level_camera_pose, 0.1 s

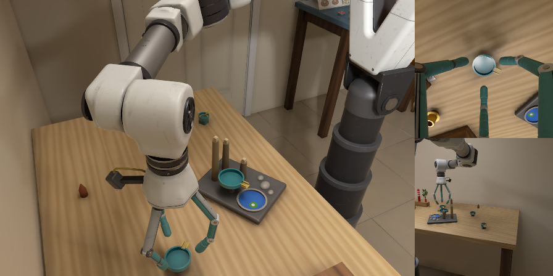R -57 529 369, 0 100 0, 50 0 87, 64, tips 0 -38 199, 33 19 199, -34 20 200. Base. Camera 588, 0 61 80, 100 0 0
R486632342500600500550500587064t500500500i500500500m500500500 B500500500

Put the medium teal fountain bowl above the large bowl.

R486632343500600500550500587065i500499500
